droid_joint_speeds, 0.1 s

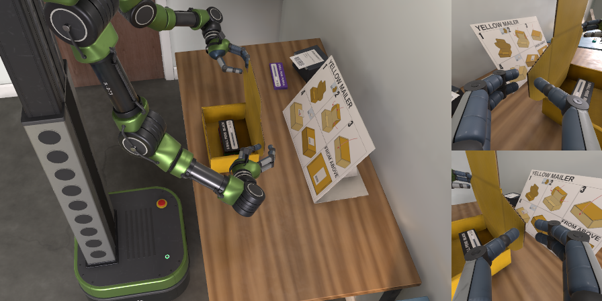R joints 27 7 58 64 -106 -32, 511 -184 198, 65 74 -19, 76 -63 17, 23, tips 0 -20 144, 12 20 146, -12 20 146. L joints 28 10 54 62 -108 -34, 516 199 198, 63 -75 -20, -78 -61 -16, 23, tips 0 20 144, 12 -20 146, -12 -20 146. Torso joints 838. Base. Camera 230 -1137 1445, 10 61 -79, 99 -16 0

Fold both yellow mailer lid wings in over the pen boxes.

[-0.11, -0.05, 0.09, 0.07, 0.08, 0.08, 0.86, 0.000, 0.061, -0.018, 0.000, -0.048, -0.017, 0.000, -0.048, -0.016, -0.10, 0.01, -0.04, 0.03, 0.01, -0.03, 0.86, 0.000, -0.063, -0.018, 0.000, 0.048, -0.016, 0.000, 0.048, -0.017, 0.000, 0.000, 0.000, 0.00]
